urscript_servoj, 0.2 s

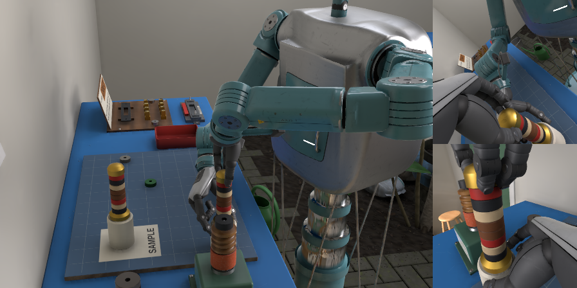R joints 37 3 -52 89 32 -50 53, 451 157 78, -20 68 -70, 96 29 0, 34, tips 16 14 124, 16 79 125, 7 45 63. L joints 104 47 -102 95 129 -66 -67, 449 165 208, 1 0 -100, 24 97 0, 28, tips 16 -26 124, 24 -68 125, 7 -69 125. Torso joints 354. Base. Camera 868 946 696, -41 -81 -42, -89 45 1
servoj([0.6405, 0.0528, -0.9150, 1.5516, 0.5666, -0.8683, 0.9233]) # right
rq_move(166) # right
set_thumb([0.016, 0.014, 0.124]) # right
set_index([0.016, 0.079, 0.125]) # right
set_middle([0.007, 0.045, 0.063]) # right
servoj([1.8109, 0.8284, -1.7854, 1.6511, 2.2559, -1.1448, -1.1753]) # left
rq_move(181) # left
set_thumb([0.016, -0.026, 0.124]) # left
set_index([0.024, -0.068, 0.125]) # left
set_middle([0.007, -0.069, 0.125]) # left
set_torso([0.354])
set_base([0.000, 0.000, 0.0000])

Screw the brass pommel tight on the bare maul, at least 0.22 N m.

servoj([0.6388, 0.0524, -0.9182, 1.5431, 0.5694, -0.8638, 0.9179]) # right
rq_move(205) # right
set_thumb([0.017, 0.046, 0.116]) # right
set_index([0.019, 0.047, 0.117]) # right
set_middle([0.007, 0.045, 0.062]) # right
servoj([1.7689, 0.6562, -1.7438, 1.4278, 2.3143, -1.4726, -1.6013]) # left
rq_move(219) # left
set_thumb([0.016, -0.055, 0.113]) # left
set_index([0.022, -0.054, 0.121]) # left
set_middle([0.006, -0.054, 0.119]) # left
